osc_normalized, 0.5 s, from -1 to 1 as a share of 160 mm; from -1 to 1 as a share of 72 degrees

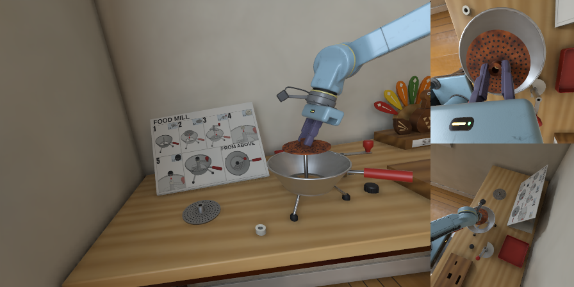R 462 315 178, -1 46 -89, 100 3 1, 21. Camera -30 531 338, 96 3 -26, -2 -99 -17

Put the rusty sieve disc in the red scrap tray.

[0.425, -0.169, 0.088, -0.002, 0.001, -0.165, 0.66]
